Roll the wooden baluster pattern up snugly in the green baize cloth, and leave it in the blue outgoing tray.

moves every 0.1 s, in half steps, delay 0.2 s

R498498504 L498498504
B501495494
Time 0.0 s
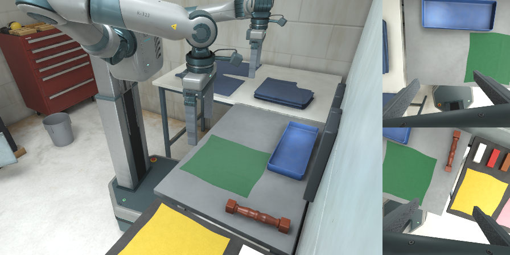C533 R502597399500600500466500406128e418511405 L562599509500600500466500406128e562548593

B502483480
B504468461
B505456447
R490506484 L490498484 B506451442
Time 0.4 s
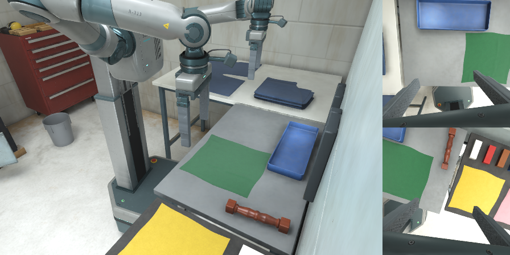C533 R488596386499600499459499409128e408511399 L556599492499600499459499409128e562548578

B505454445
B504464457
B502480475
hold
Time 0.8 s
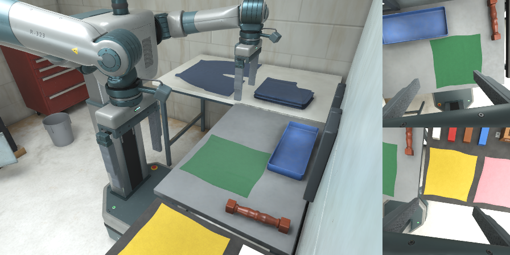C533 R455599357501600501446502416128e378511384 L538599451500600501446501416128e558548537

hold
hold
hold
hold
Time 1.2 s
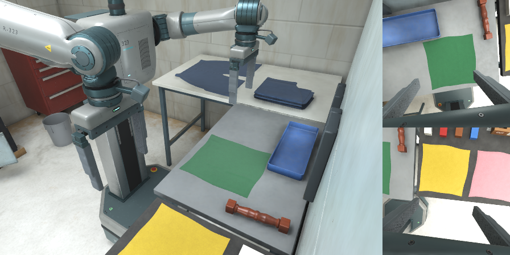C533 R457596361500600500446500416128e376510384 L540599455500600500446500416128e558548535

hold
hold
hold
hold
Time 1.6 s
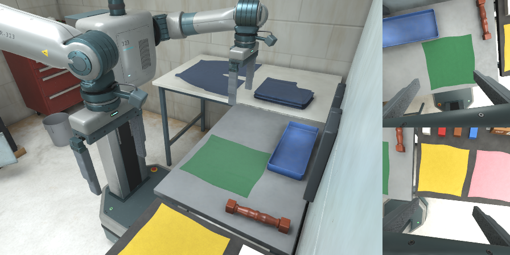C533 R455598358500600501445501416128e375511383 L538599452500600501445501416128e557548534

hold
hold
hold
hold
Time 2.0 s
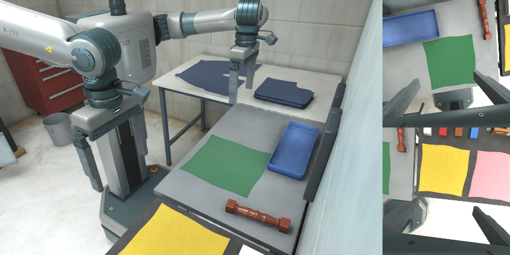C533 R456597359500600500445500416128e376511383 L539599453500600500445500416128e557548534

hold
R500496504
R496496500
R490496494500502498500
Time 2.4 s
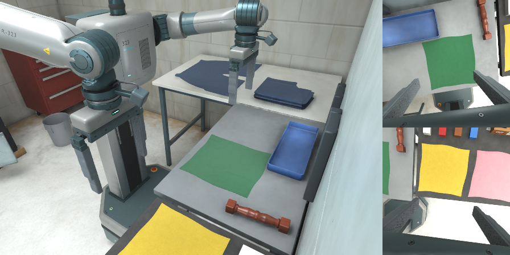C533 R455597359500600500445500416128e375511383 L539599453500600500445500416128e557548534

R484496490500504496500
R478494484500506494500
R472494480500508494500
R468494475500510494500e468516499
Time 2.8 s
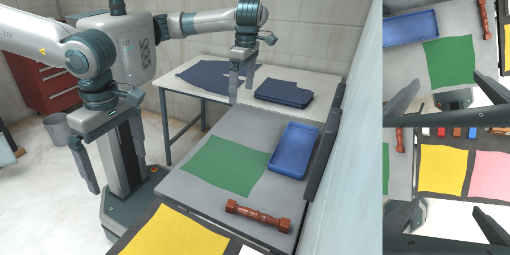C533 R454597357502600501444501417128e373512383 L539599453500600500445500416128e557548534

R462496473500512492500e462520499
R458498469502512490500e456522501
R455500465502514488500
R451504463502514488500
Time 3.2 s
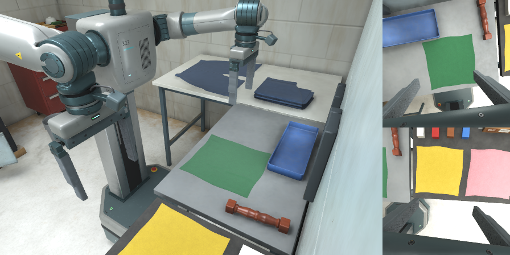C533 R448597352506600501439504421128e366516383 L539599453500600500445500416128e557548534

R449510463504514488500
R449516465504514486500e446552497
R449522467506516486500
R450530469506516484500
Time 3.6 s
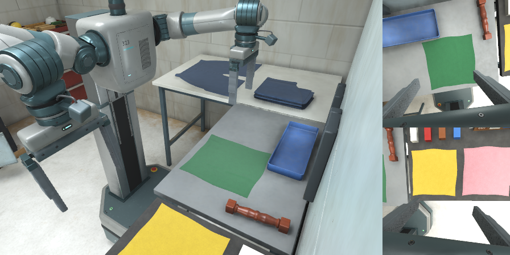C533 R440599345514599503433512426128e356523383 L539599453500600500445500416128e557548534

R454536473508514484500
R462546477510512482500
R470552482512512482500
R480560486512510482500
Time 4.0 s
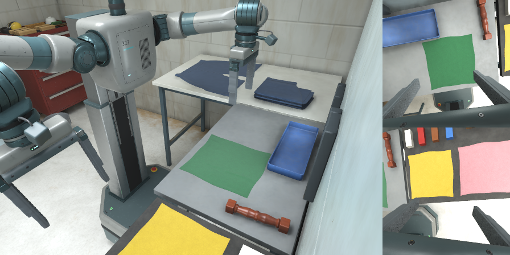C533 R433604341523597506430520432128e346536383 L539599453500600500445500416128e557548534

R492566492512508482500
R506572498514506482500e488606490
R520578504514504482500e498614486
R534584509514502484500
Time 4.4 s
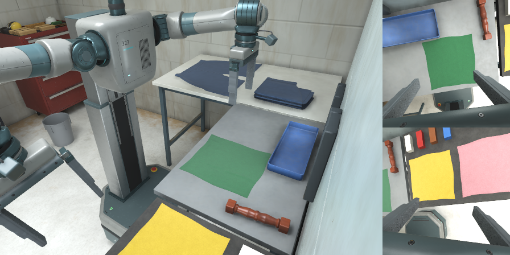C533 R432614338533594511429533437128e341551382 L539599453500600500445500416128e557548534

R550588513514500484500e528628480
R566590519516498486500e546636479
R584592525516494488500e566638477
R600592530514492490500e582630477
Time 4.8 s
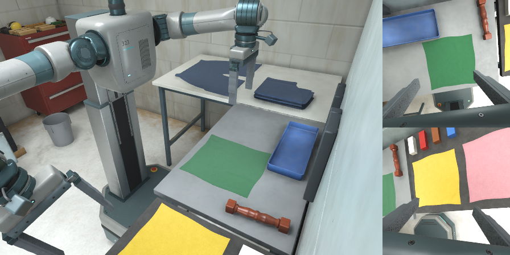C533 R440630340542588521433545442128e343569380 L539599453500600500445500416128e557548534

R615590536514490492500e600620478
R629584542512488494500e616608478
R641576550510484496500e630596480
R649566556506482500500e642582482
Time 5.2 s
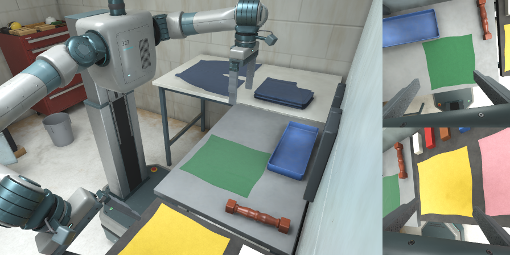C533 R455643344544585529437552442128e357588376 L539599453500600500445500416128e557548534

R655554563504480502500e650566486
R657544565500480504500e656552491
R657532569498478506500e662536495
R653524568494478508500e664522501
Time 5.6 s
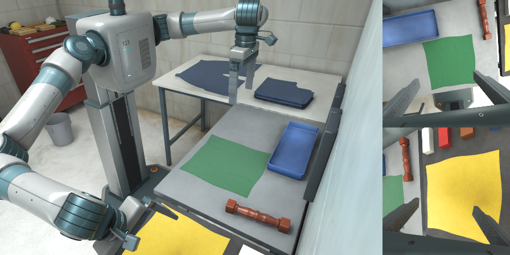C533 R482654354539584537444554437128e379600374 L539599453500600500445500416128e557548534

R647516566490478510500e664510507
R637510564488480514500e660498513
R627506562484482516500e656490517
R617500558482484516500e648484522
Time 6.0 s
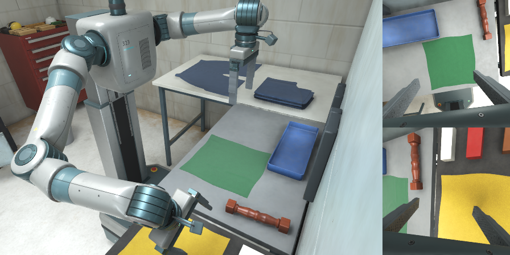C533 R503657363531587538449549430128e404602374 L539599453500600500445500416128e557548534

R609496552480484516500e644476528
R599492546480486516500e635470532
R589488541478488518500
R581484537476490518500
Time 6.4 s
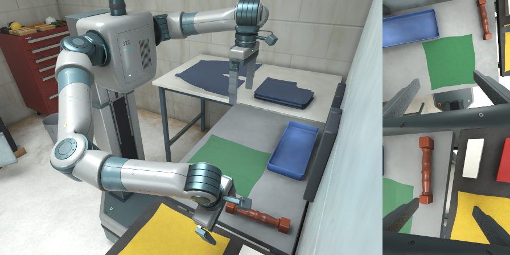C533 R521658371520593532452537421128e427599378 L539599453500600500445500416128e557548534

R573478533476492516500
R566476529476492514500
R558472525476494512500
R552472523478494512500
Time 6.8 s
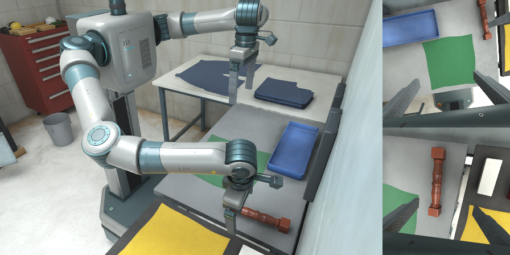C533 R533655376509597521453523415128e444594384 L539599453500600500445500416128e557548534

R546470519478496510500
R542472517480496508500
R536472515482496506500
R528476512486498506500e548470529
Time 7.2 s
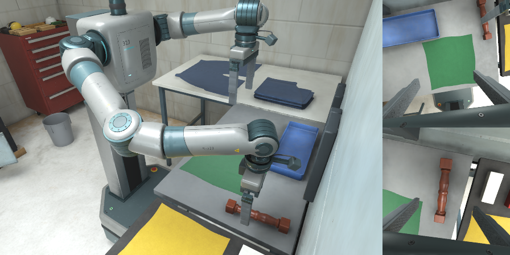C533 R541651379503600509455509411128e455589389 L539599453500600500445500416128e557548534

R520478508488498504500
R516482508490498504500
R510486504
hold
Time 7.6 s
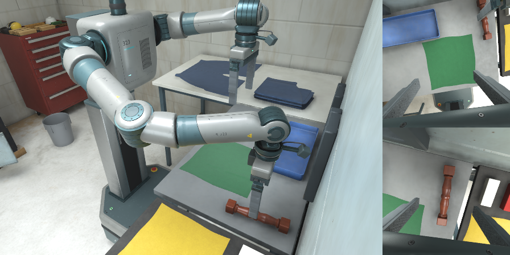C533 R545648381500600501456501410128e460585392 L539599453500600500445500416128e557548534

R500496504498500500500
hold
R498498502
hold
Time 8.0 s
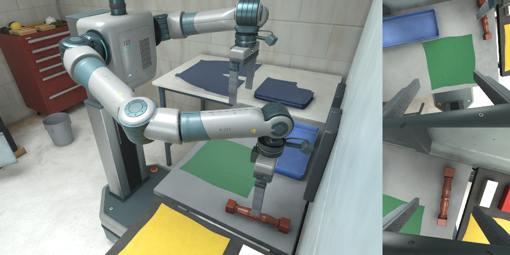C533 R546647381500600500456500410128e461584393 L539599453500600500445500416128e557548534

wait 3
R498496504
R496494506
hold
hold
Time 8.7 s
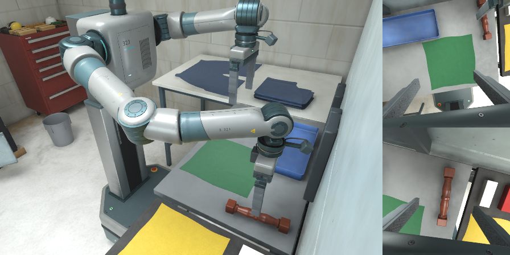C533 R546647381500600500456500410128e461584393 L539599453500600500445500416128e557548534

hold
R498500504500500500496 L500500504500498500500
R498506504 L508508510500492500500
R498518504500500500470 L518520522500482500481
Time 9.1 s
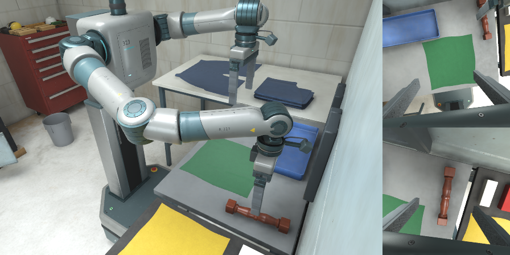C533 R546647381500600500456500410124e461584393 L539599453500600500446500416128e557548534

R498536504 L539540541500462500500
R498556504500500500470 L557560559500444500472
R498570504 L575578573500428500500
R498578504500500500497 L585590583500418500483
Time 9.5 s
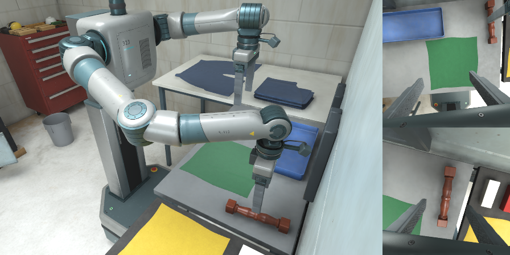C533 R546653381500600500456500410065e461587393 L545606459500600500465500406092e560551540

R496576504 L591596589500412500500
R496572502 L593598592500408500483
R496564502 L592598594500408500500
R498554502 L593598592500408498483
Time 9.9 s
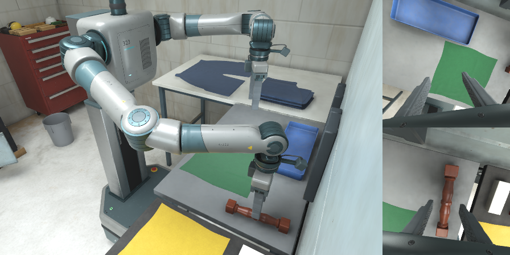C533 R546664382500600501456500410062e461593395 L558619471500600500505500400058e565560555

R496542502 L593598592500408498500
R498528502 L593598590500410498483
R496516500 L589592587500414498500
R496508500498500500460 L581584581500422500500
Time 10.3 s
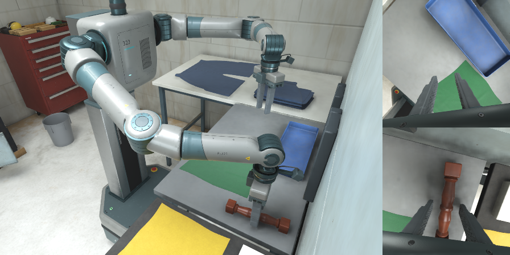C533 R546672382500600500456500410062e462597397 L573635485500600500553500415024e567569570

R498502502498500500460 L563566565500436500500
R498498502500500500460 L545548547500454498500
R498498502500500500467 L526526526500474498500
L510512512500488498497
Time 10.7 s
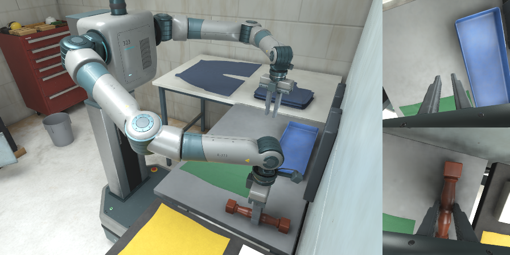C533 R546673382500600500456500410031e462597398 L584647496499600500581500441024e566575579

hold
hold
hold
hold
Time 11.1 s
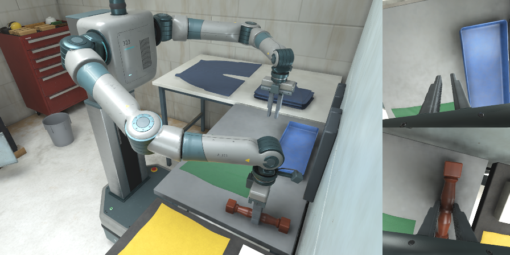C533 R546673382500600500456500410030e462597398 L586648498500600500584500446021e566576581

hold
hold
R496498500
R496498498 L496496500
hold
hold
R496498500 L498496500
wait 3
R496488502
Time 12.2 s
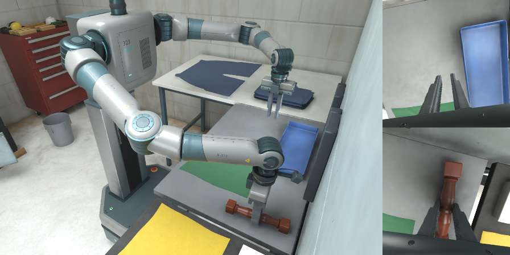C533 R545673381500600500456500410030e462597398 L586648497500600500584500446021e566576581

R496478502
R496460512500494498500e498478488
R494448524500486500500e494478488
R487444552500470500500e486482482
R483448578502456500500e484490484
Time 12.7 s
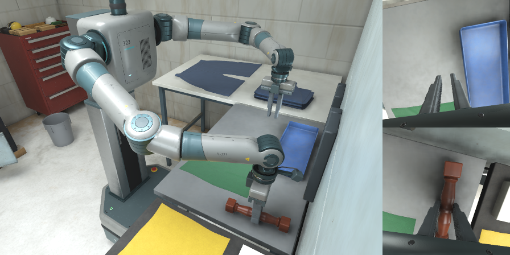C533 R545670382500600500457500410030e460595395 L586648497500600500584500446021e566576581

R478458602502440500500
R476466620502430500500
R474472630502424502500
R472478634500422502500
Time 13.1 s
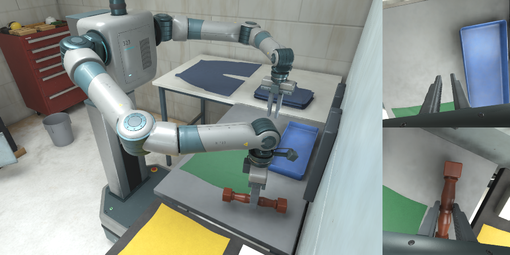C533 R543662396500600500485500401030e457594392 L586648497500600500584500446021e566576581

R472486636500420502500
R472496636502420500500
R472508636502420500500e520512518
R472516634502420500500e524514524 Le502496494
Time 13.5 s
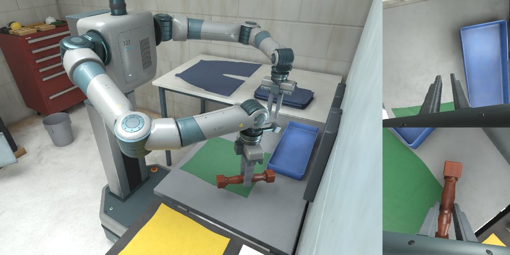C533 R539660417500600499528499404030e457595393 L586648498500600500584500446021e566576581

R472522634500420502500e528514528
R474524630502424500500
R476530616502432500500
R480536594502444500500
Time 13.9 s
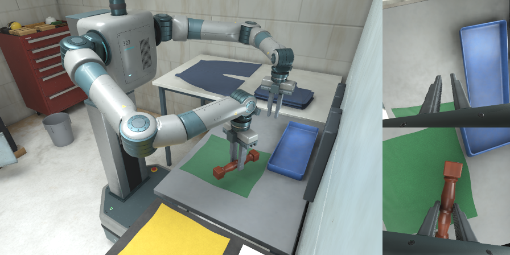C533 R535662436500600499562499422030e460597396 L586648497500600500584500446021e566575580

R485542564500462500500
R489542538500478500500
R494536518
R496526508
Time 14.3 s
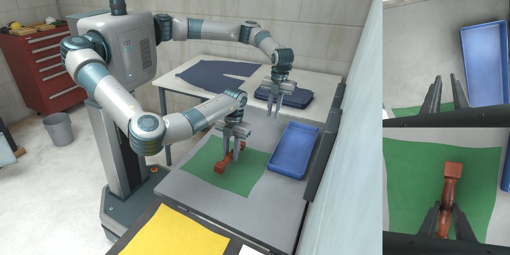C533 R532668450500600500582500443030e463601401 L586648498500600500584500446021e566575580

R496516502
R496508500500500500522
hold
hold
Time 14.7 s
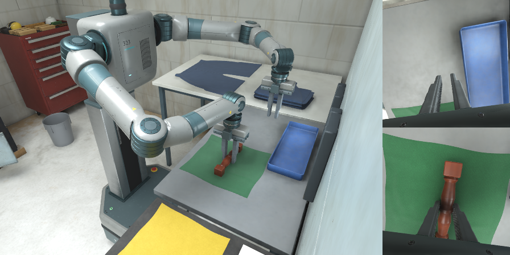C533 R532673452500600500584500446035e463603402 L586648498500600500584500446021e566575580

R498498500
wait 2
R498488500
R498478498
R500464492 L496498498
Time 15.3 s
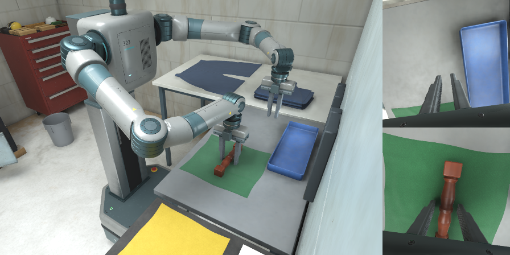C533 R532673452500600500584500445052e463603402 L586648498500600500584500446021e566575580

R502454482500500500493 L494500492
R507452462 L486508472
R513456438500500500492 L479518450
R519470410 L469530417
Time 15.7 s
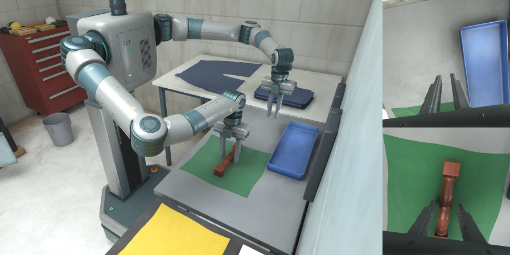C533 R533667449500600500584500445045e463600400 L585649496500600500584500446021e566575579

R526484388500500500493 L462540395
R528494376 L456546377
R530498370500500500492 L452548373
R528498378 L454546377
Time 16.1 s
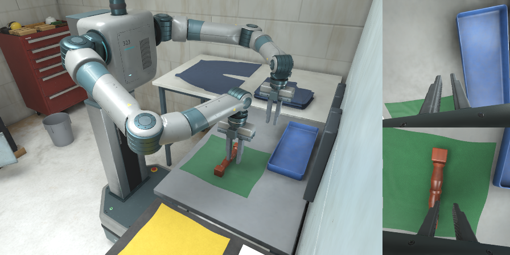C533 R536664436500600500584500446030e460596396 L581653484500600500584500446021e565579565

R526500390 L456542387
R519500416 L465532409
R513498440e502486498 L475524436
R507498466 L485514464
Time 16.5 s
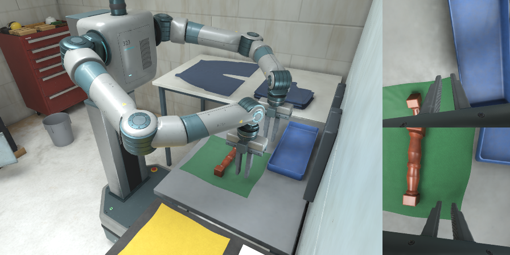C533 R541664416499600501584501445022e459594394 L574662463500600501584500446021e561583547

hold
hold
hold
hold
